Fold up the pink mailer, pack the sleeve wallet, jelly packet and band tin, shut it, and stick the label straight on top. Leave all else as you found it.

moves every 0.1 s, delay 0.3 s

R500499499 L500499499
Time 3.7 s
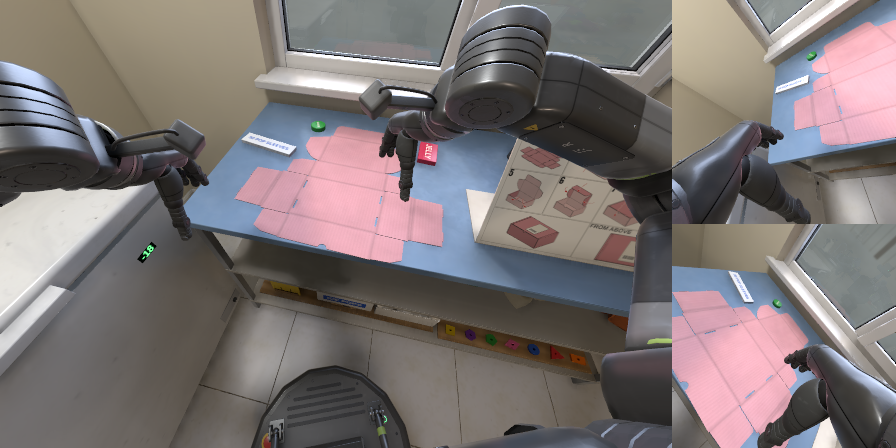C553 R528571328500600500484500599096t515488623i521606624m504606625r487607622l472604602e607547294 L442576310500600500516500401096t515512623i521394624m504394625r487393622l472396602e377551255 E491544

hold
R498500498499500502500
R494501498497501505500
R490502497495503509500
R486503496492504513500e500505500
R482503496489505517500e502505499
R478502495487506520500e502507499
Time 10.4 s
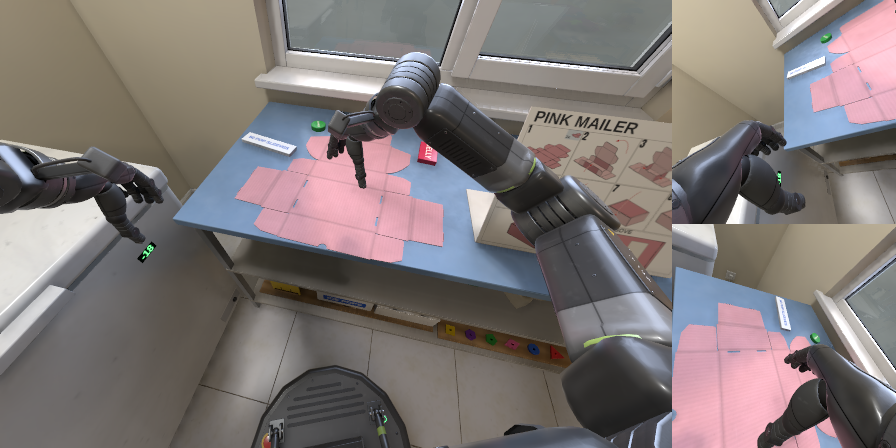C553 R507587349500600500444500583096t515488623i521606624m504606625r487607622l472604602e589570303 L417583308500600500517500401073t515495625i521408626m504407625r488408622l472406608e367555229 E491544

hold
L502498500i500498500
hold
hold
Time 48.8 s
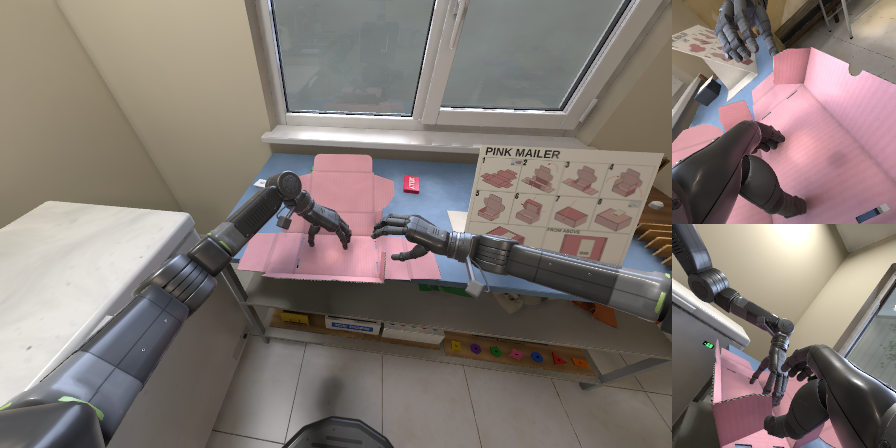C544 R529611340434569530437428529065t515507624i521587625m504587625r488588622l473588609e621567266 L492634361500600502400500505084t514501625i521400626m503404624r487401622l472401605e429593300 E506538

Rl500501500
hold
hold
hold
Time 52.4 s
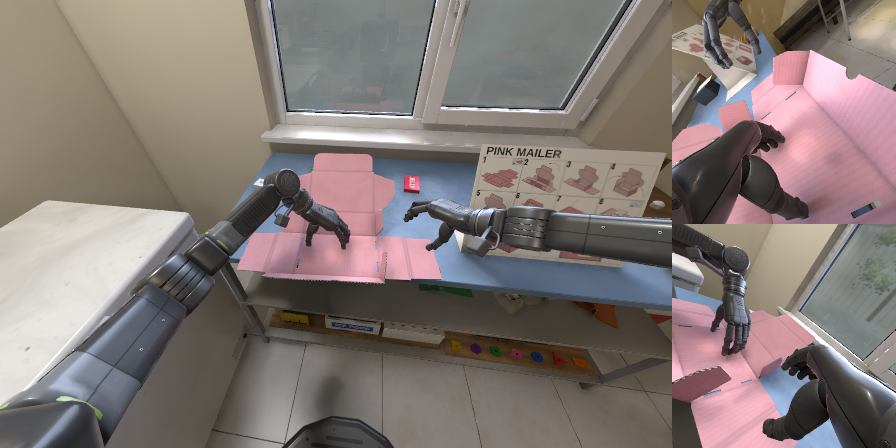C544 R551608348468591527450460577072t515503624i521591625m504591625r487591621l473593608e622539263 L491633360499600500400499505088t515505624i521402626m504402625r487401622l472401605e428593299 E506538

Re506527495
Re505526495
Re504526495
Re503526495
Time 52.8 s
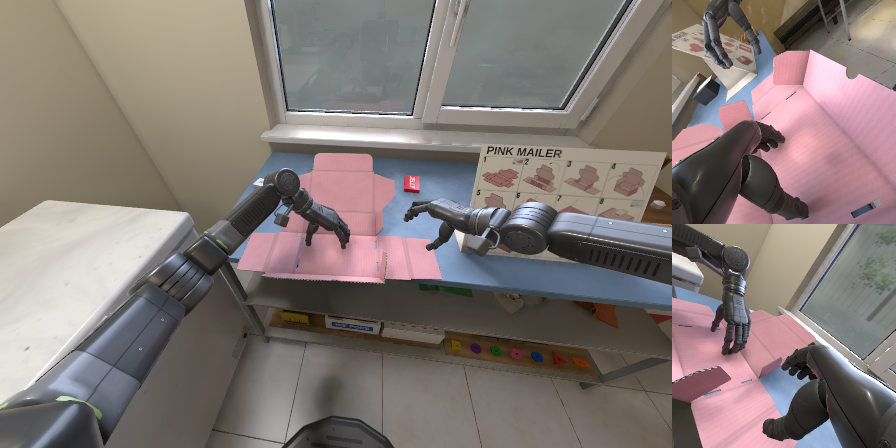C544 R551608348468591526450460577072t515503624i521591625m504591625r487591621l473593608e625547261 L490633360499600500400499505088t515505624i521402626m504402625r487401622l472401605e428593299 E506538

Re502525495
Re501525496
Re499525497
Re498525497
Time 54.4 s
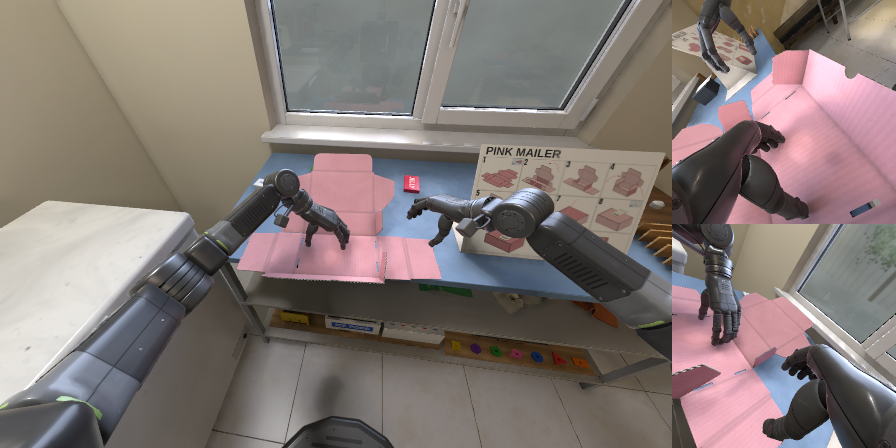C544 R554609354480597516458477588072t515503624i521591625m504591625r488591621l473593608e620584260 L490633360499600500400499505088t515505624i521402626m504402625r487401622l472401605e427593299 E506538

R508524514487513490500
R505532507
R503539502
R501540499
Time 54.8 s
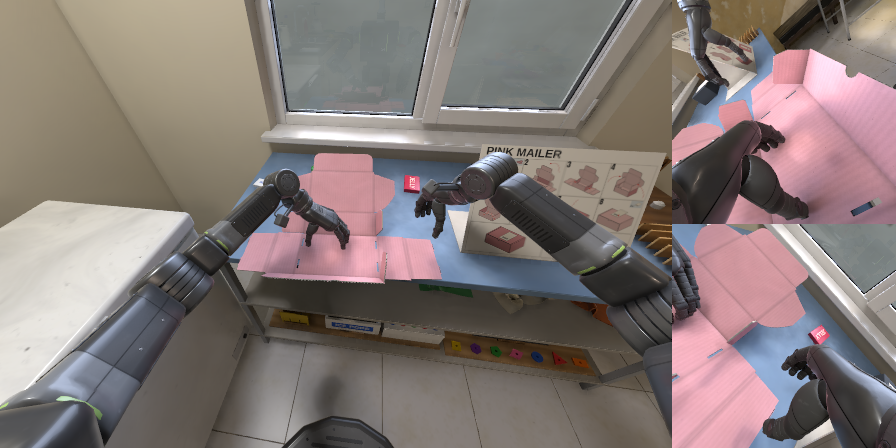C544 R560613362498600492480507598072t515503624i521591625m504591625r488591621l473593608e608578276 L490633360499600500400499505088t515505624i521402626m504402625r487401622l472401605e428593299 E506538

R499530494
R498516489500500500500 L499499499
R497505483
R497499480e511499490
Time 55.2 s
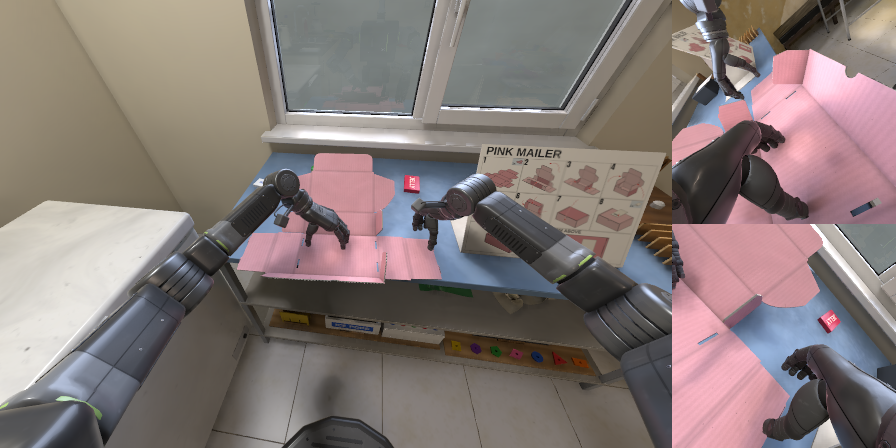C544 R562630363502599488484512598072t515503624i521591625m504591625r488591621l473593608e604583277 L490633360499600500400499505088t515505624i521402626m504402625r487401622l472401605e428593299 E506538

R498492487
R500482498
R500465505
R500454507
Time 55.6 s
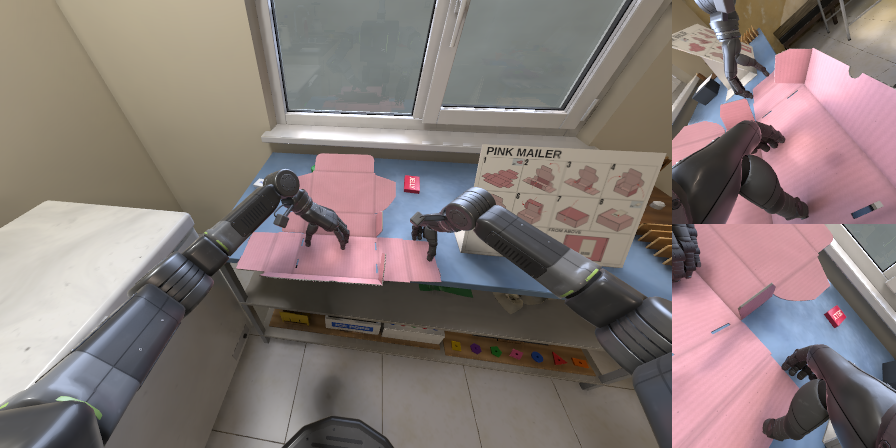C544 R561633357502599488485512598073t515503624i521591625m504591625r488591621l473593608e607586274 L490633360499600500400499505088t515505624i521402626m504402625r487401622l472401605e428593299 E506538

R499465504
R499485500
hold
hold
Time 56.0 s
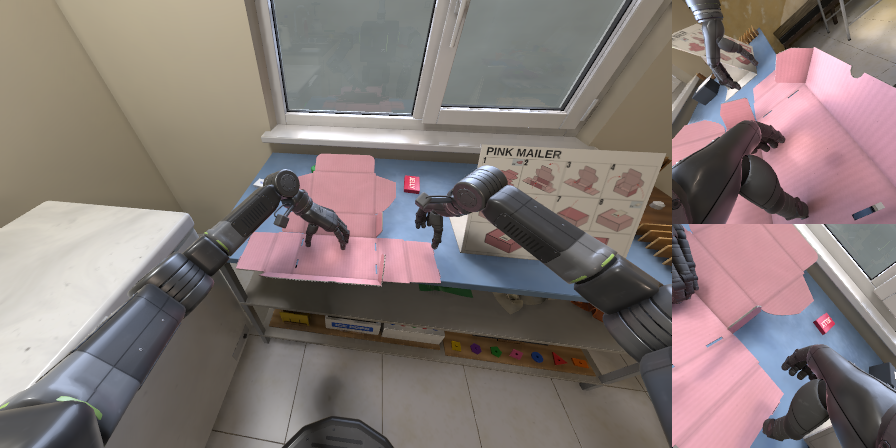C544 R561619359502599488485512598073t515503624i521591625m504591625r488591621l473593608e608580275 L490634360499600500400499505088t515505624i521402626m504402625r487401622l472401605e428593299 E506538

hold
hold
R500499499
R501499498 L498499499
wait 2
R499498499
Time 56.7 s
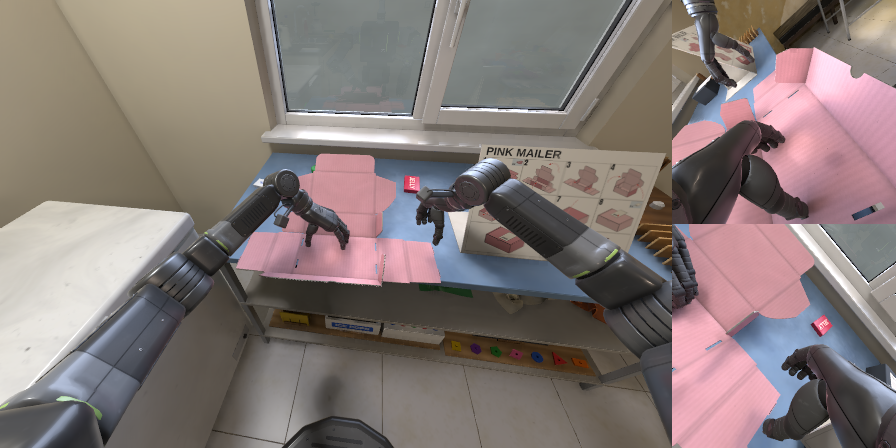C544 R561618359502599488484512598073t515503624i521591625m504591625r488591621l473593608e608579276 L490634360499600500400499505088t515505624i521402626m504402625r487401622l472401605e428593299 E506538

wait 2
R497500491507498502500t500503500i500499500m500499500r500498500l500497501 L500503499500499500500
R495501483513496505500t501513500i500494500m500497500 L500506500
R495502478516495506500t500504500i500498500m500499500r500498500 L500509500500499500500
R494502479517494506500t501513499i500492500m500495499 L500511500500499501500
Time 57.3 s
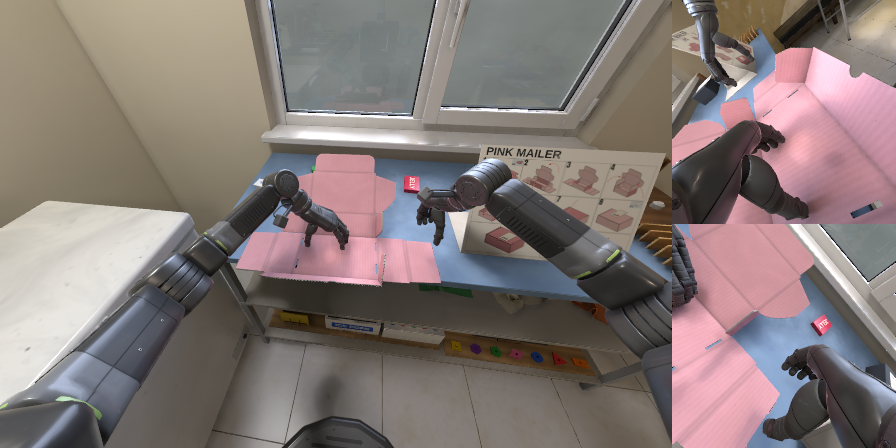C544 R562618359502599488484512598073t515503624i521591625m504591625r488591621l473593608e608579276 L490634360499600500400499505088t515505624i521402626m504402625r487401622l472401605e427593299 E506538

R494504480516494506500t500495500i500501500m500499500 L499511500m499498501
R494504481516495506500 L498511500499499502500t500499500
R494504481516495506500 L498511500
R494503480516494506500e515506467 Lm499496502
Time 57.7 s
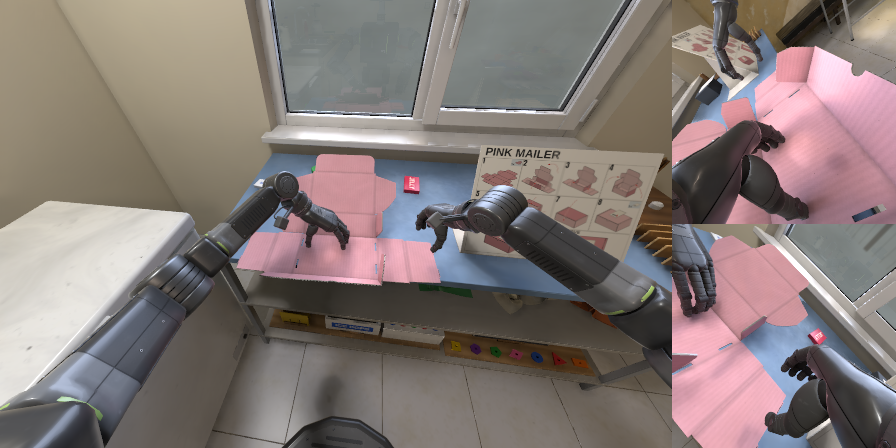C544 R560618353496600506479494597062t515511624i521587625m504589625r488589621l473590609e617584265 L490635361501600501400501504088t515505624i521402626m505403624r487401622l472401605e428594299 E506538

R494503480516494506500e513506467 Lt500498501m498495502
R494503481516494506500t500499500 Lt499497501
R493504481516494506500 Lm498494502
R493505481516495506500
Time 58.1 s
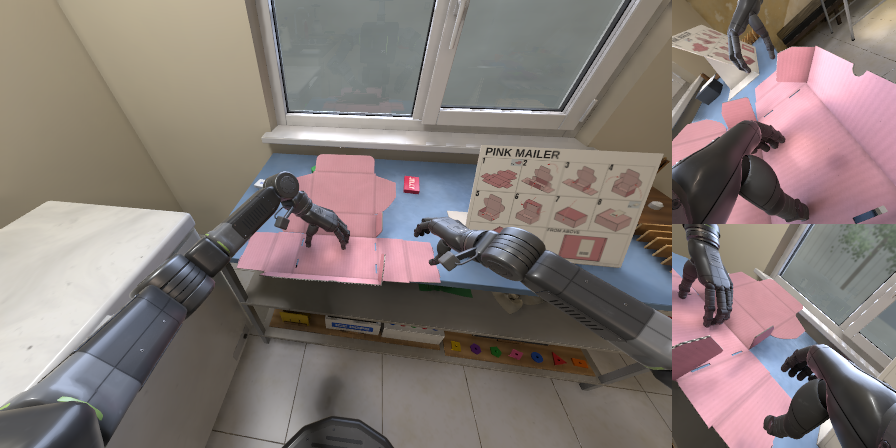C544 R557620345485594531472466590066t515506624i521588625m504588625r488589621l473590609e624588251 L491634362501600501400501503089t515507624i521402626m505404624r487401622l472401605e428594300 E506538

R493505481516495506500 Lt499497500m497493502
R494505481516494506500
R493507481516494506500 Lm497493502
R494511481516495506500 Lt500497500m497493501
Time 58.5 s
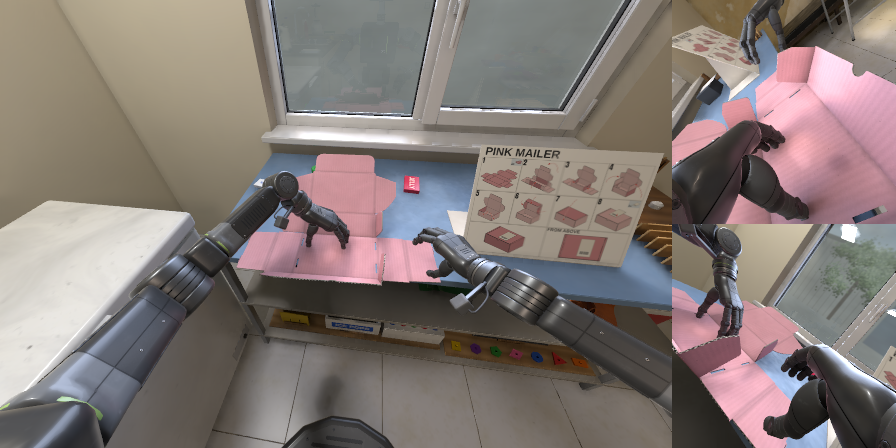C544 R554620339475584548469447579067t515506624i521588625m504588625r488589621l473590609e627593237 L490634362502600501400502503088t515506624i521402626m505404625r487401622l472401605e428594300 E506538

R496515485515495506500 Lm497492501
R498520489513496505500
R499528496508498503500 Lt500497501m497492501
R499534500
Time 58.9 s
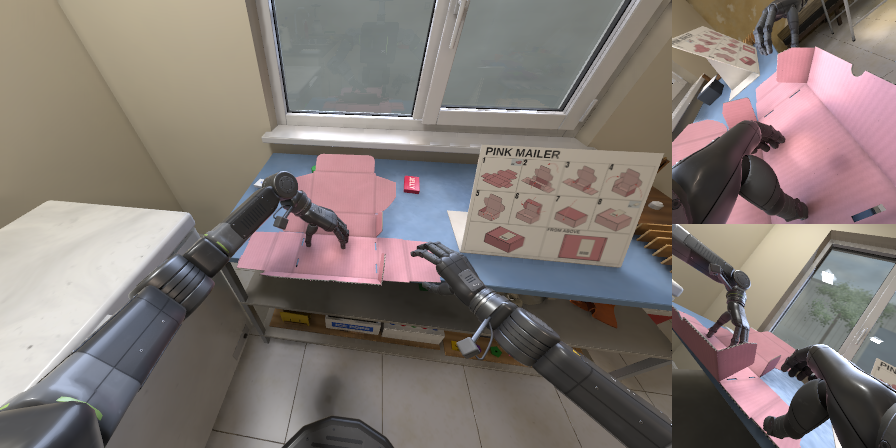C544 R551623330463566565469425559067t515506624i521588625m504588625r488589621l473590609e621607221 L490634362502600501400502503088t515505624i521402626m505403626r487401622l472401605e428594300 E506538

R500524502
Lm497491501
R500501502 Lm496491500
hold
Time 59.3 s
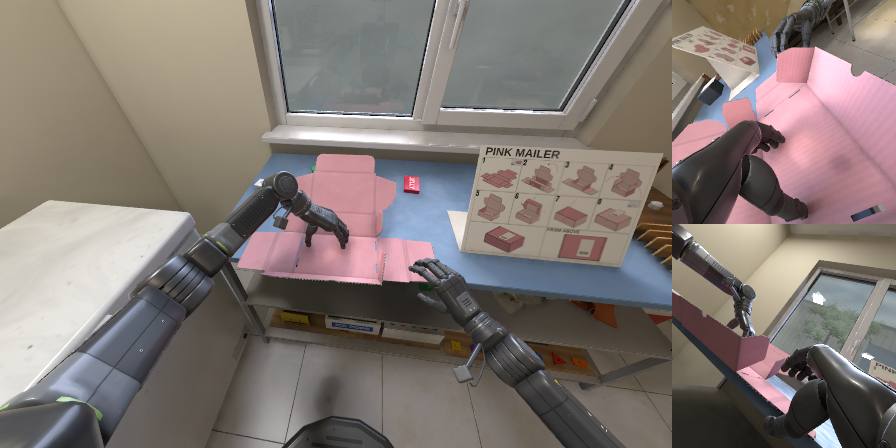C544 R550631327457556571471417547067t515506624i521588625m504588625r488589621l473590609e610619212 L490634362502600501400502503088t515505624i521402626m504403626r487401622l472401605e428594300 E506538

hold
Lt501497501
hold
R500501503
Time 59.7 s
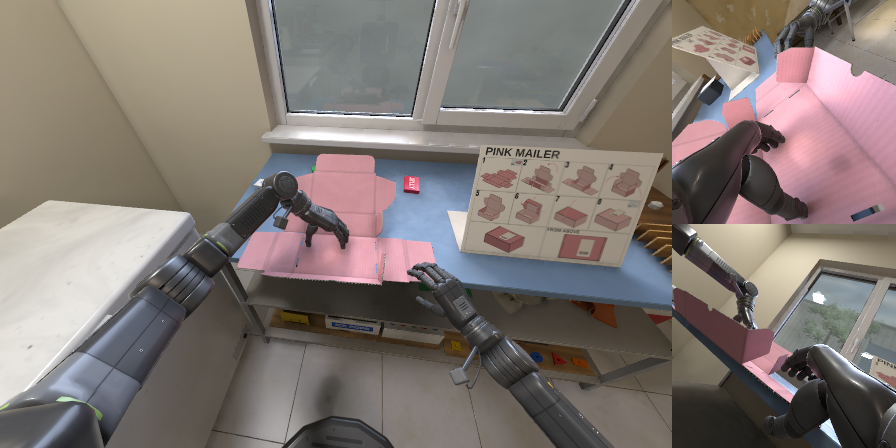C544 R550635327457556571471417548067t515506624i521588625m504588625r488589621l473590609e608619212 L490634362502600501400502503088t515505624i521402626m503401625r487401622l472401605e428594300 E506538

R501501504 Lm498493501
hold
hold
Lm499494501
L500514500t500498500m499494500
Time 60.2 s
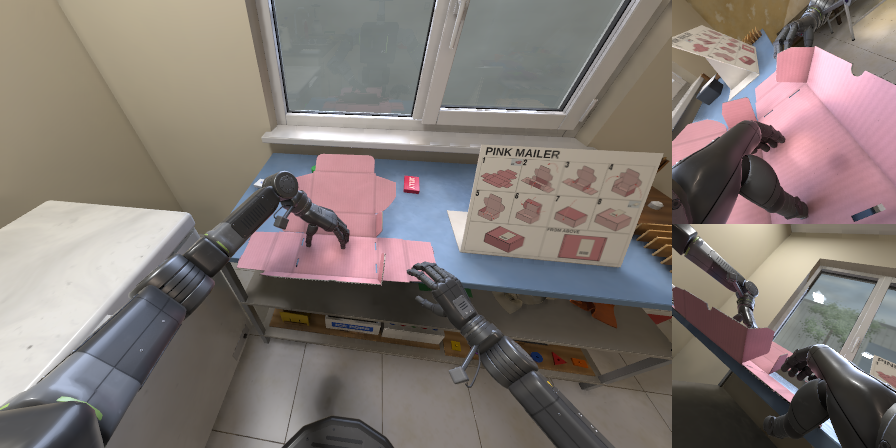C544 R550635327457556571471417548067t515506624i521588625m504588625r488589621l473590609e608620212 L490634362502600501400501503089t515505625i521402626m503400625r487401622l472401605e428594300 E506538

L500516500
hold
hold
hold
L498516499t500496501m499494501
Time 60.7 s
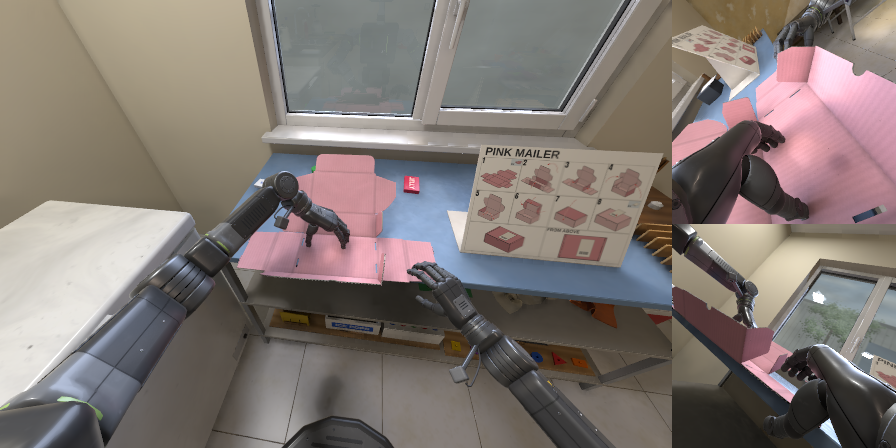C544 R550635327457556571471417548067t515506624i521588625m504588625r488589621l473590609e608620213 L491634362502600501400502503090t515506624i521402626m504401625r487401622l472401605e428594300 E506538

L498517499
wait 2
R500501511 Lt500495501m499494502
R501501520
R502500525
R502498523
R502487515500498500500 Lt499495501
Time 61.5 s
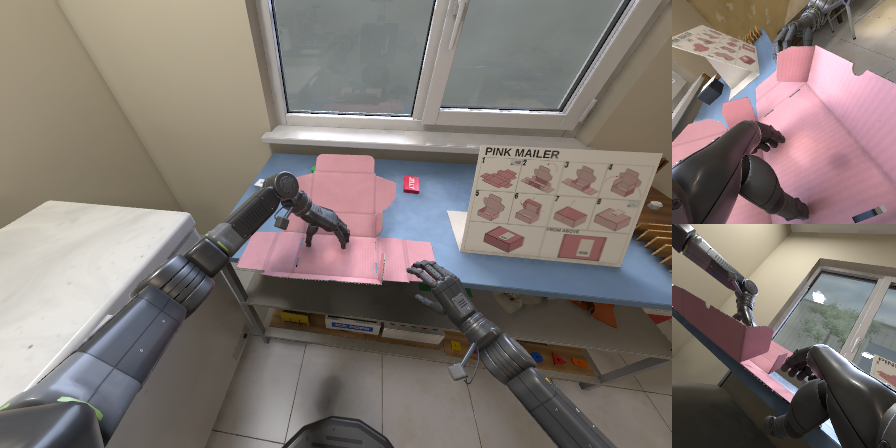C544 R550636330457556571471417548067t515506624i521588625m504588625r488589621l473590609e608620214 L490634362502600502400502503089t515506624i521402626m504401625r487401622l472401605e428594300 E506538

R501476506500494500500
R498470502500491500500
R495468503500488500500 Lm499495501
R491467505500485500500
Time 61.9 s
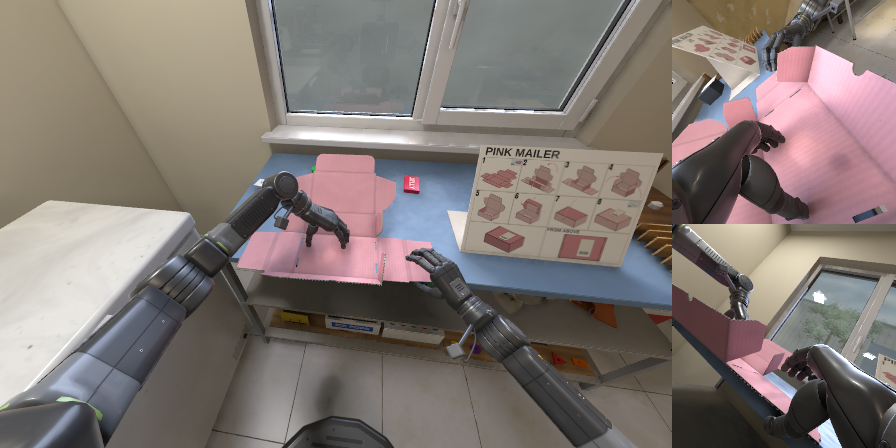C544 R551632337455556570470417547067t515506624i521588625m504588625r488589621l473590609e610619222 L491634362502600501400502503089t515506624i521402626m504401625r487401622l472401605e428594300 E506538

R487466506499484500500 Lt499494501
R483469506499483500500
R479472505500483500500t499503500
R475475505500483500500t499504500e500482531
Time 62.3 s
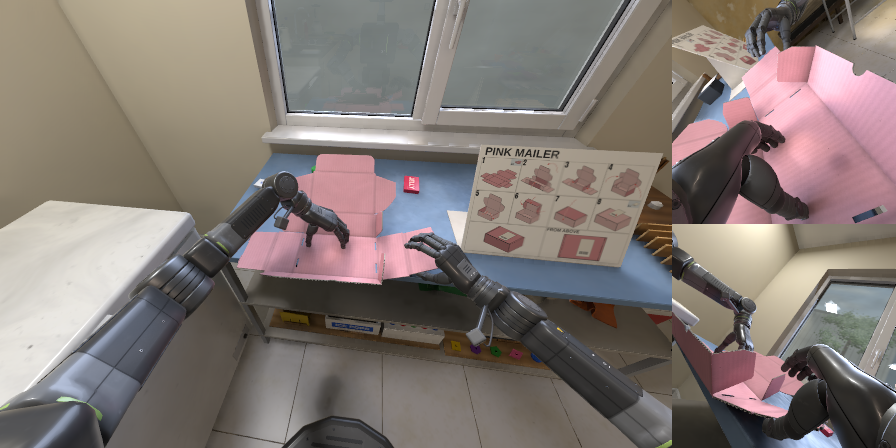C544 R547619337443555561462417540069t516503624i521588625m504588625r488589621l473590609e620606231 L490634362502600501400502503089t515506624i521402626m504401625r487401622l472401605e428594300 E506538

R472477504500484500500
R468481504499486500500t500504500 Lt499494500
R465486504499488500500t500504500
R464492504500491500500t501504500 Lm498496501
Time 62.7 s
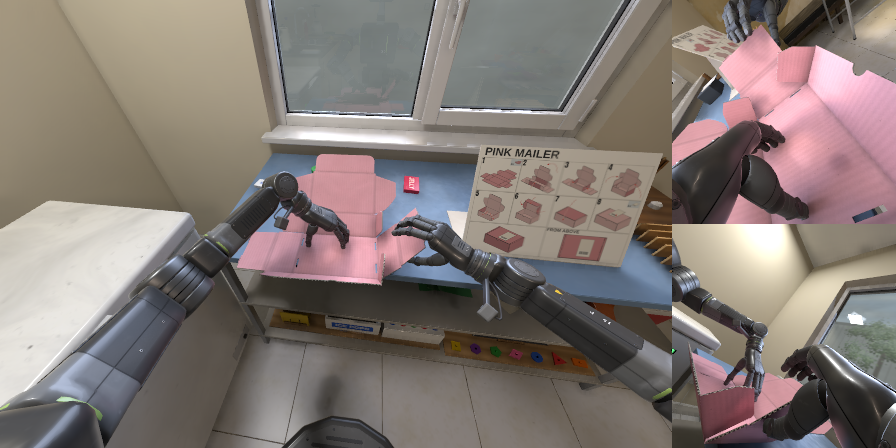C544 R538608338431556546453417530069t515504624i521588625m504588625r488589621l473590609e624595244 L490634362502600501400502503089t515505624i521402626m504401625r487401622l472401605e428594300 E506538

R465496504500493500500 L499517499t498493501
R478498503500496500500
R494500502500499500500
R519504500500503500500 Lt498493502
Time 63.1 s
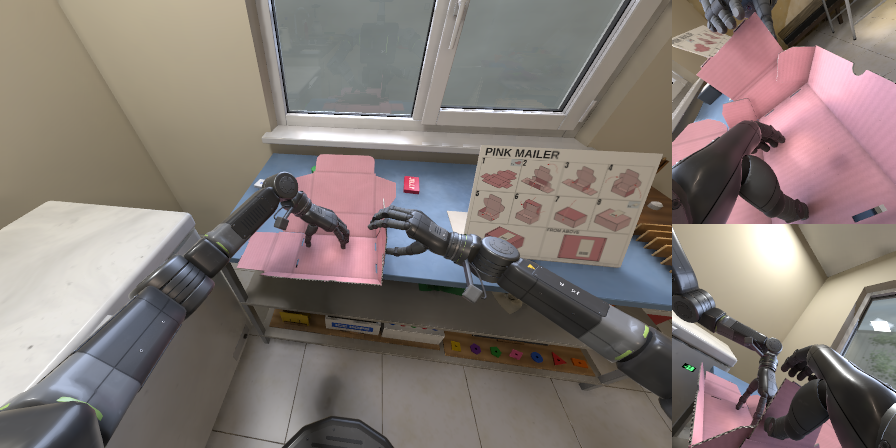C544 R524602338424556534449417523067t514506624i521588625m504588625r488589621l473590609e619593256 L490635362502600501400502503090t515506624i521402626m504400625r487401622l472401605e428594300 E506538

R537507498500506500500t502502501
R545514496500510500500 Lt498492502m498497502
R542519495500513501500t501499500
R537524491499516500500
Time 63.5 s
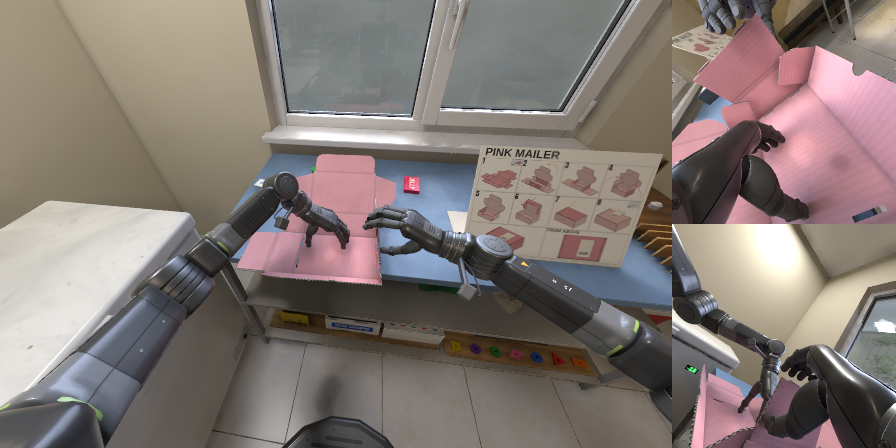C544 R525603338425556534449417523065t515508624i521588625m504588625r488589621l473590609e618593258 L491635362502600501400502503089t515506624i521402626m504401625r487401622l472401605e428594300 E506538

R531523486500517500500t500498500 Lt498492501
R521518474500516500500
R513512464500514500500
R506505473500508500500
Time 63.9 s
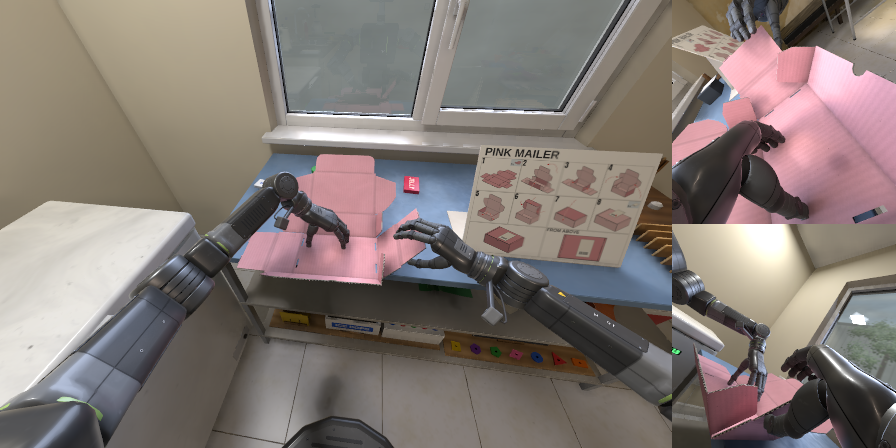C544 R542611335433556548454417532065t516507624i521588625m504588625r488589621l473590609e624595243 L490634362502600501400502503089t515506625i521402626m504401625r487401622l472401605e428594300 E506538

Lm499497501
Lt498492501
R499501503499500500500 Lt499492501
hold
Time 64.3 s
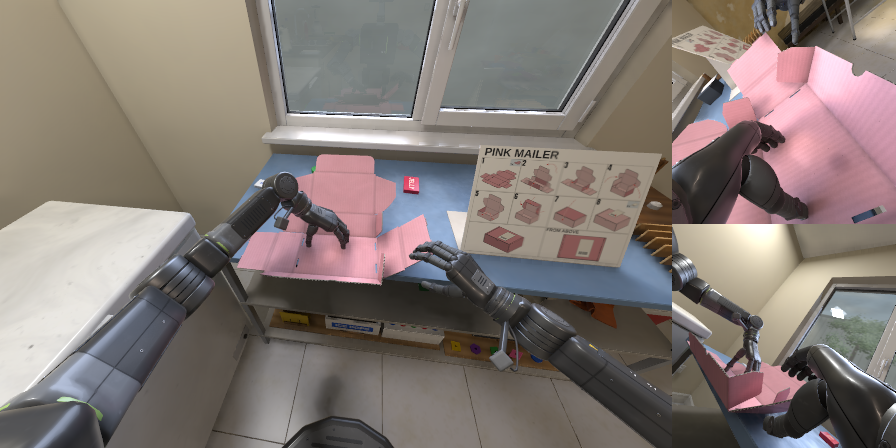C544 R548614324441556559460417539067t515506625i521588625m504588625r488589621l473590609e626599224 L490634362502600501400502503089t514505624i521402626m503401625r487401622l472401605e428594300 E506538

Lt498491501
R498491502 L498514499t498495502i500496500m499493502r500497500l500497499
R496472503 L499508500
R493459504499499499500t500494500i500506500m500506500r500505500l500505498 L499496499t498493501i500501500m499496502r500501500l500501501
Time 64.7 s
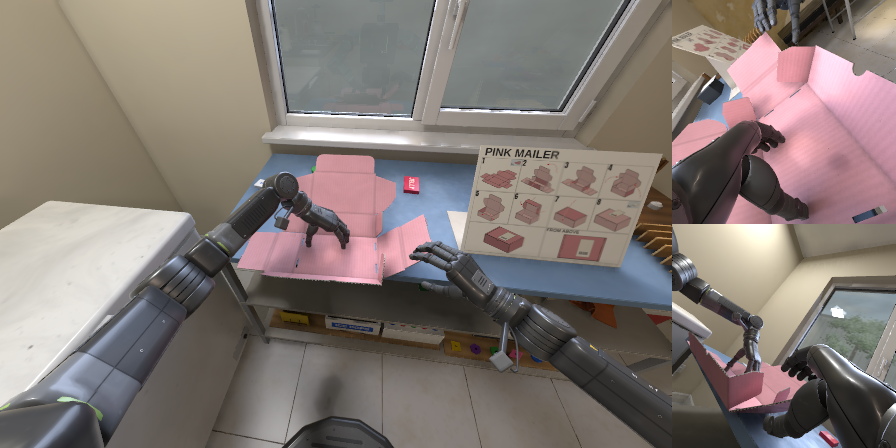C544 R548614324441556559460417539067t515506625i521588625m504588625r488589621l473590609e626599223 L490635362502600501400502503089t515506624i521402626m504401625r487401622l472401605e428594300 E506538

R491461507498497497500t500489500i500511500m500511500r500510500l499509496 L499478497t500493501i500505501m500501500
R491470508497495495500i500509500 L499466496t502482501i500512502m501509499r500506500l500504502
R492481508497494494500 L497468496500499501500t503467499i499519503m501514499
R493490507496494493500 L495479497t501510498i500497499m500499499r500501500l500499500
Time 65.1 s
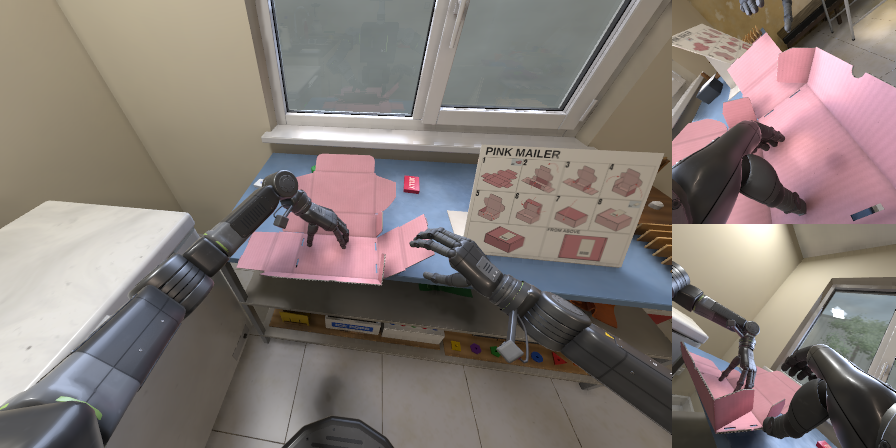C544 R545603324441557557459418540074t515503625i521592626m504591625r487592622l473593608e629593225 L490633361500600500400500503086t513499626i521400626m503397627r487400622l472400605e428593299 E506538

R494493508496494492500 L494484498499498500500t500516497i500496497m500499499r500504500l500502501
R495493509495494492500e501469523 L495485499t499514497i500498497m500504499r500510500l500507503
R494493508495493492500e498471523 L495484499500498500500t500497499i500506499m500512500r500511500l500511503
R491495512494491490500e494470530 L488484501498492499500t500498500i500501500m500503500r500505500l501507502
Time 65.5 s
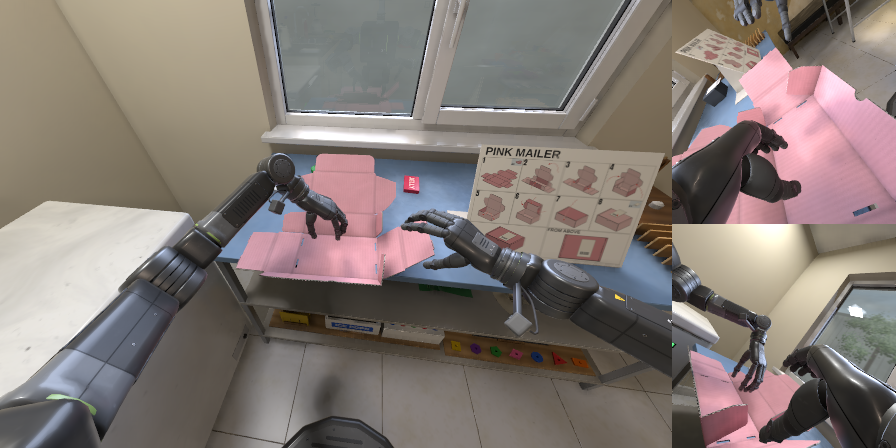C544 R542596328442565549449424540088t515495625i521599625m504598625r487599622l472599605e633578236 L489622360499600500400499502066t516488627i521409627m504405626r487404622l472403606e425590300 E506538

R488496518492488487500e488467539 L478485503496484498500t501478499i500512500m500505500r500504500l500504500
R485498522491487485500e481466546 L471487504495478498500t500498500i500503500l500501500
R481499525490485482500e472464552 L465485506494473498500t500501500i500504500m500505501
R476502526488484480500 L458485507493469497500t499507500m500502500
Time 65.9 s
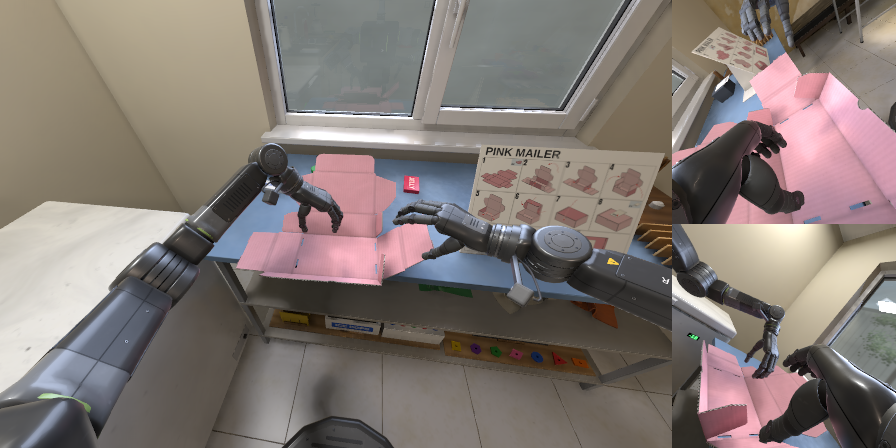C544 R540595332447576537435435539088t515495625i521599625m504599625r487599622l472599605e632565246 L485615360500600498400500493066t515492625i521411626m504412625r487414622l472413609e422587300 E506538

R471505524489485479500 L456487510493467497500
R467509520492488479500 L458494513492466498500
R462515517495490481500 L464502517493466500500
R457520515496491481500 L469510522494465503500
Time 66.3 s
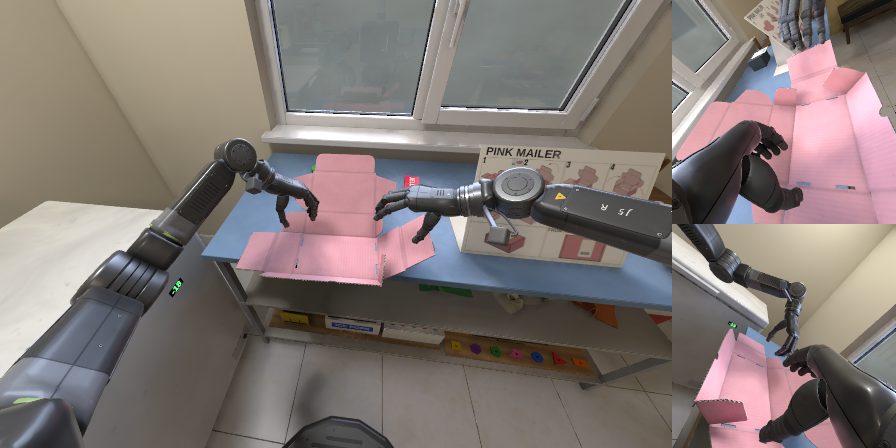C544 R532596342463592514413460530088t515495625i521599625m504599625r487599622l472599605e621551267 L470609362506599490411501454057t515489625i521417626m504417625r487416622l472414609e411587296 E506538

R457526513496493483500 L473518525494466506500
R461529512497494484500 L475521527494466506500
R474538508498496490500 L476523527494466506500
R487545503500498496500 L477522527495467506500
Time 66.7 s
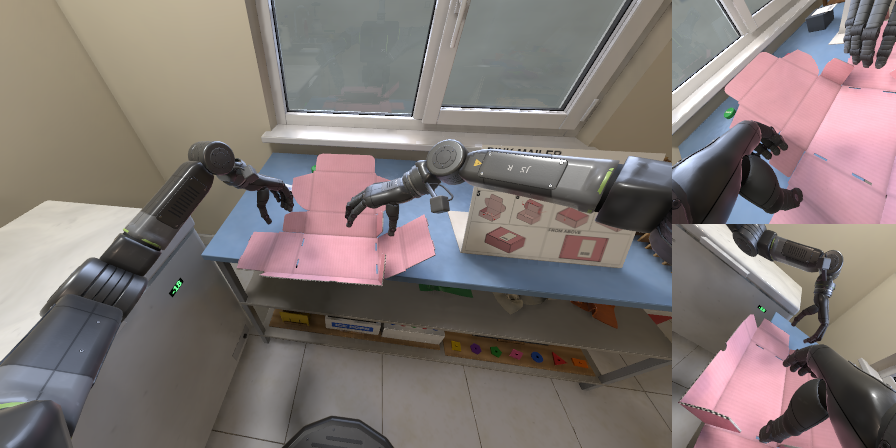C544 R517604348489599503402489518088t515495625i521599625m504599625r487599622l472599605e599542286 L456612370512598485443494418057t515489625i521417626m504417625r487416622l472414609e404587292 E506538

R497550500 L485515518497477505500
R501548499 L496505507499490503500
R501536498
R500522498
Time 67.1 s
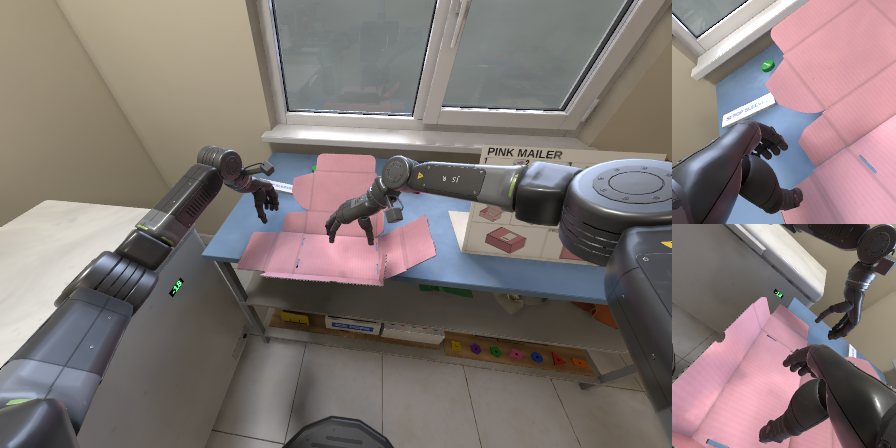C544 R508621351501600499401501514088t515495625i521599625m504599625r487599622l472599605e581547295 L446621381512597481488483402057t515489625i521417626m504417625r487416622l472414609e409586294 E506538

R500513499
R501512499
R502512499
R502512498 L501500500
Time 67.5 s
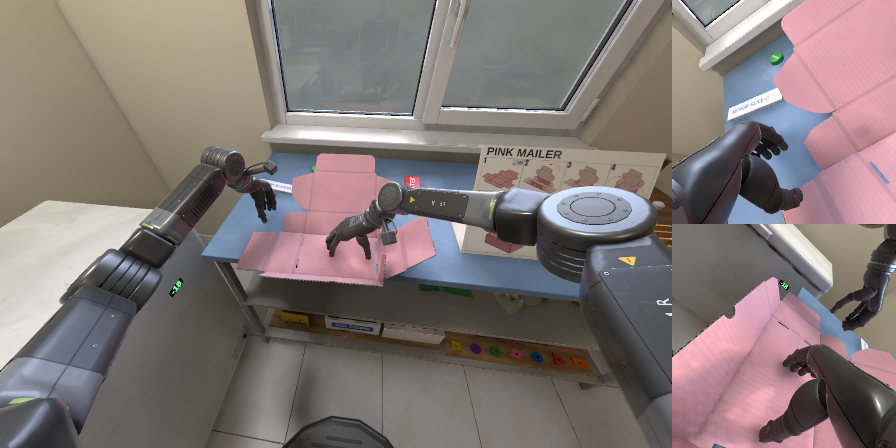C544 R508634351501600500401500514088t515495625i521599625m504598625r487599622l472599605e578556296 L445622382512598482492483402057t515489625i521417626m504417625r487416622l472414609e410586295 E506538

Rt499501500m499503502
hold
Rt499502500m499504502
Rm498505502
hold
